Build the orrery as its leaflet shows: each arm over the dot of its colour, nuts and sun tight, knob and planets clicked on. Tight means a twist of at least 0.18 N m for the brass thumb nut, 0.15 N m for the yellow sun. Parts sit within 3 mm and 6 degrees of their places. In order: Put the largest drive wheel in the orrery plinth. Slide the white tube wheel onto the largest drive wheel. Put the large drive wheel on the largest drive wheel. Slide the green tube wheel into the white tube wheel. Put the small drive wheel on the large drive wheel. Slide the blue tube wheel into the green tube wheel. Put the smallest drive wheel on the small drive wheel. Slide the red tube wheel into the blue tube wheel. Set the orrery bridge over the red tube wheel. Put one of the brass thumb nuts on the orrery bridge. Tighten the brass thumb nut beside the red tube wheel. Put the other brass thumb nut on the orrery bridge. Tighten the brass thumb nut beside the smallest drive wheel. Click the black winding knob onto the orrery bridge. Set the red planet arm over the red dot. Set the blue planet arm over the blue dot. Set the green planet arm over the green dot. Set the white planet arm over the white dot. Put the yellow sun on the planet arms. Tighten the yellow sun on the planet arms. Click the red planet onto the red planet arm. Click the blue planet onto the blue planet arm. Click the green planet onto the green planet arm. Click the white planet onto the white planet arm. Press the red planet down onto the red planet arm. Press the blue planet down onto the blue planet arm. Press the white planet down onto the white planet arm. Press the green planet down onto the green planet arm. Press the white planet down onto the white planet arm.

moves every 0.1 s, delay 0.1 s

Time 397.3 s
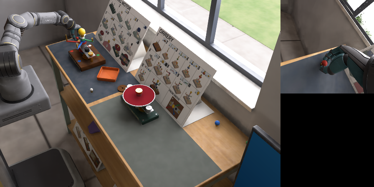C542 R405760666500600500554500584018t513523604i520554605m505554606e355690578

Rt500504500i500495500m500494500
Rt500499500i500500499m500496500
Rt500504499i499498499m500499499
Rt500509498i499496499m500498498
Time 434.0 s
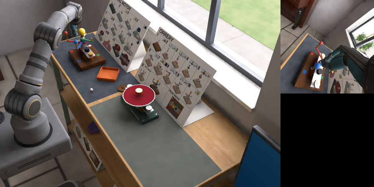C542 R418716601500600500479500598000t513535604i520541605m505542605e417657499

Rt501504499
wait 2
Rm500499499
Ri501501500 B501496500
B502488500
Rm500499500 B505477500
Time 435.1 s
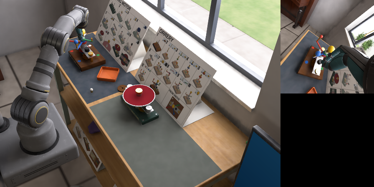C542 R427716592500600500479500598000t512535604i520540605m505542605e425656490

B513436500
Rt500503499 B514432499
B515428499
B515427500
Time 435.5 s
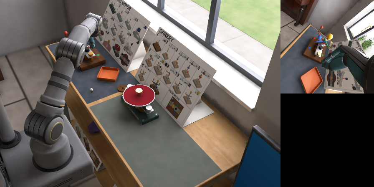C542 R446715571500600500479500598000t512535604i520540605m505542605e442656471

B515426500
B514428500
B514430500
B513434500
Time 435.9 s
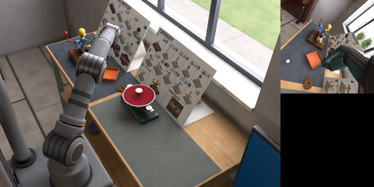C542 R466715549500600500479500598000t512535604i520540605m505542605e462657449

B512440500
B511447499
B509455500
B507464500
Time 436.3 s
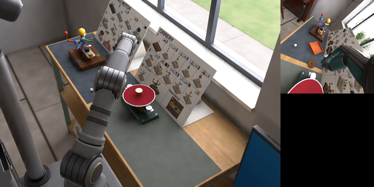C542 R482715531500600500479500598000t512535604i520540605m505542605e478657431

B505474500
B503484500
hold
hold
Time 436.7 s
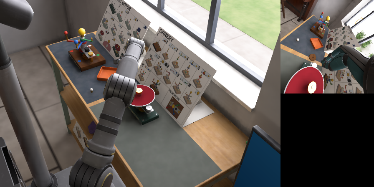C542 R489715524500600500479500598000t512535604i520540605m505542605e486657422

hold
hold
hold
R508498492500503500500i501502501
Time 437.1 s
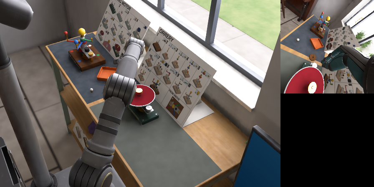C542 R488716524500600500479500598000t512535604i520540605m505542605e486657422

R517496484501507501500t500496500i502508502m500506501
R532496472501513501500t500486501i502516502m500514501
R543497463502518501500t500481500i500520500m500515500
R552500456502521501500i500517500m500514500
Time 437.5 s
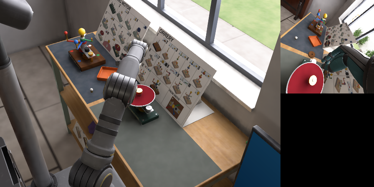C542 R494715519500600501487499599010t512527604i522549607m505551606e487653418

R557502454502523501500t500492500i499511499
R560503454502524501500i499504499
R562504455502524501500i499501499
R563504456503524501500t500501500i499499499
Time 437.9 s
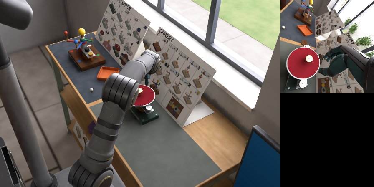C542 R509715507499600504509496600033t512516604i521562607m505561606e488645408

R563505458503524501500
R564506460503525501500
R565507462502525500500
R566508464502525500500
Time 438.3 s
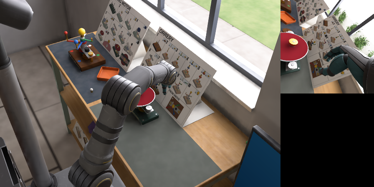C542 R532717492500600508539493592032t512517604i520561606m505561606e489642401

R567508466502524499500
R567509468503524499500
R568510469503524499500
R568511471503524499500
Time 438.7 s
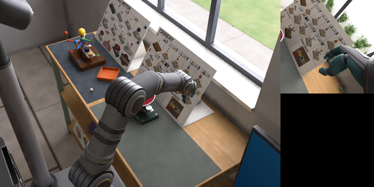C542 R553720482502599510562491578032t512517604i520561606m505561606e491643400

R569512473503524499500
R569513475502524498500
R570514477502524498500
R570516479502524498500
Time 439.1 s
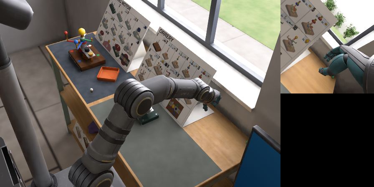C542 R575724473506599512580488559032t512517604i520561606m505561606e497648404

R569519481503523498500
R567523484502522498500
R562527486502521497500
R548529490501516498500
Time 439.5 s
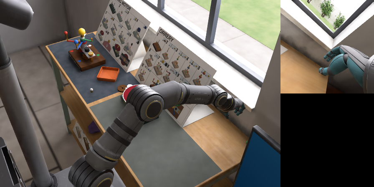C542 R597730467510599512592486537032t512517604i520561606m505561606e505659411

R533528494501511498500
R517520497
hold
hold
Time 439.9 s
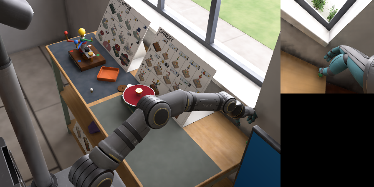C542 R608738465513598512596485525032t512517604i520561606m505561606e511673416

hold
hold
R504506494
R508513487
R512521481
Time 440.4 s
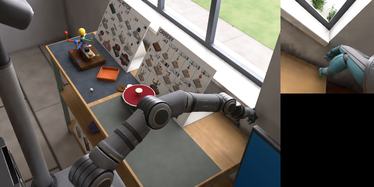C542 R608739465513598512596484525032t512517604i520561606m505561606e511674416

R513525479
R513525480
R511523484
R508516489
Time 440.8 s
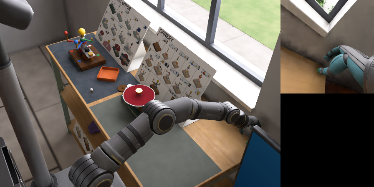C542 R611745460513598512596484525032t512517604i520561606m505561606e515677413

hold
hold
hold
hold
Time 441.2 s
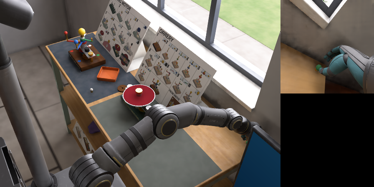C542 R614750457513598512596484525032t512517604i520561606m505561606e517679412

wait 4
R500506499
R501512499
R502518499
R503519500
R502519499
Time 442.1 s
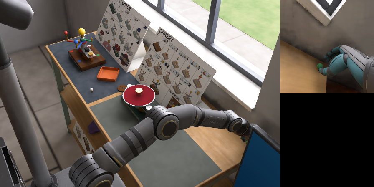C542 R614753457513598512596484525032t512517604i520561606m505561606e518681412

R502516499
R501511499
hold
hold
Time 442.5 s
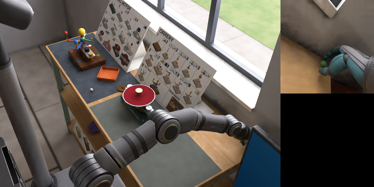C542 R615759456513598512596484525032t512517604i520561606m505561606e519686412

hold
R500499500t500503500i500496500m500497500
Rt500505500i500494500m500494500
Ri500494500
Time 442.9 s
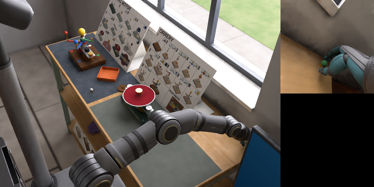C542 R615760456513598512596484525029t512518604i520559606m505560606e519686412

Rt500504500i500494500m500494500
Rt500504500i500494500m500494500
Rt500504500i500494500m500494500
Rt500504500i500493499m500494499
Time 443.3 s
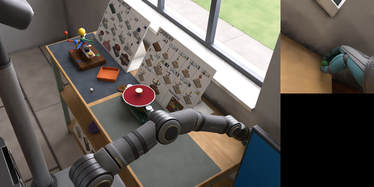C542 R615759457513598512596484525018t513523604i520553606m505553606e519686412

Rt500502499i500498499m500498499
Rt501507498i499497498m500498498
Rt501511497i499496498m500497498
hold
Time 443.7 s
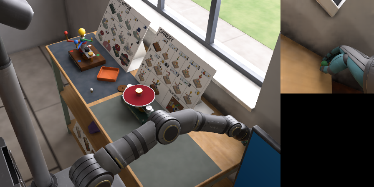C542 R615759457513598512596484525015t513523604i520550605m505551605e519686412

hold
Ri499495499
hold
hold
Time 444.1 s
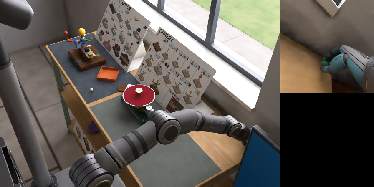C542 R615759457513598512596484525014t513524604i520550605m506551605e519686412

hold
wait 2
R499492500
R499485500
R498478500
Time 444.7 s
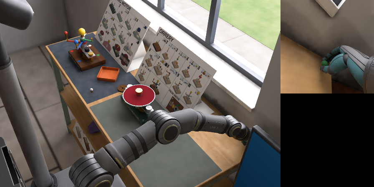C542 R615759457513598512596484525014t513524604i520550606m506551605e519686412

R497476500500501500500
R495473503
R493472507
R490470513
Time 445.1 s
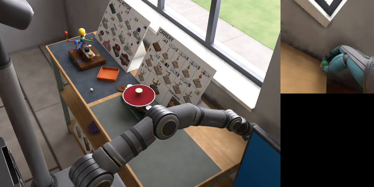C542 R614751457514598512596484524014t513524604i520550606m506551605e517681412

R487469518
R487471521
R487476519
R491484514
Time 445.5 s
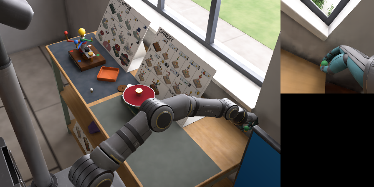C542 R610742463514598512596484524014t513524604i520550606m506551605e513675414

hold
hold
hold
hold
R492496501500499500500
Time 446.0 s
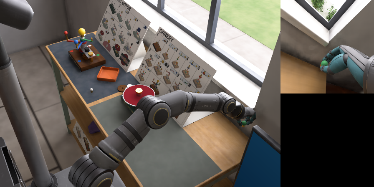C542 R608739465514598512596484524014t513524604i520550606m506551605e511674416

R482492503500498500500
R465486504500496500500
R453481500500495500500
R446477490500494500500
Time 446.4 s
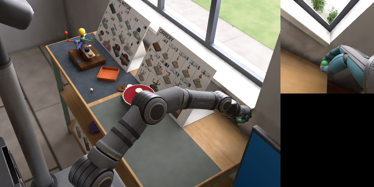C542 R602736467514598512595484526014t513524604i520550606m506551605e508669416

R446476476500493500500
R454477462500493501500
R465480453500493501500
R478485453499494501500
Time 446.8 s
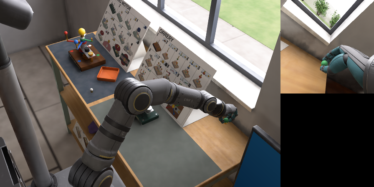C542 R586729459513598514593483533014t513524604i520550606m506551605e496652410

R488490460499495501500
R495495474
hold
hold
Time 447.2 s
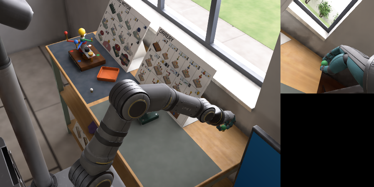C542 R581726447512598514591483538014t513524604i520550606m506551605e494643397

hold
hold
B500501500
B499506500
B499512500
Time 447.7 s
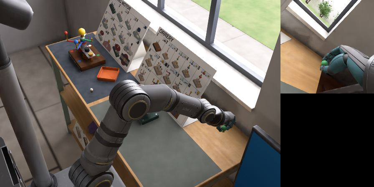C542 R581726447512598513591484538014t513524604i520550606m506551605e494643396

Rt502510497m499497499 B498520500
B497527500
B496534500
B495540500
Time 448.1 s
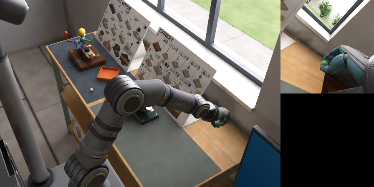C542 R576726454512598514591484538014t513524604i520551606m505551605e490643402

B494546500
B494552499
B494557499
B493562500
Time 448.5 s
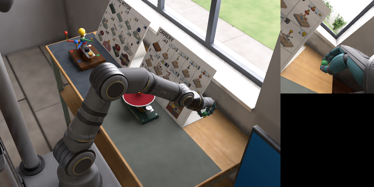C542 R565726469512598514591484538014t513524604i520551606m505551605e479643416

B492567500
B491570500
B491573499
B491576499
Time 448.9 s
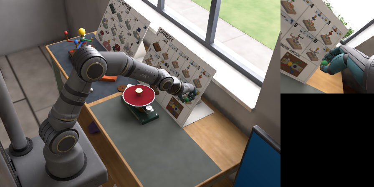C542 R548726490512598513591484538014t513524604i520551606m505551605e463643437

B491578499
B491579500
B491579500
B491579500
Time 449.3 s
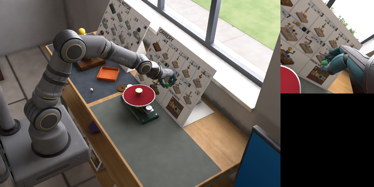C542 R529726515512598513591484538014t513524604i520551606m505551605e445643461

Rt500509498i499494498 B491579500
B491577499
B491575499
B491572500
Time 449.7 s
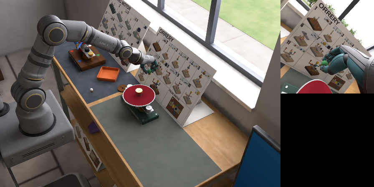C542 R511726540512598513591484537014t512524604i520550606m505551605e426643486

B492569500
B493565500
B493561499
B493556500
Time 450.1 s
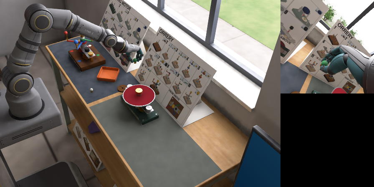C542 R494726562512598513591484537014t512524604i520550606m505551605e409643509

B494551500
B495545500
B496539499
B496532500
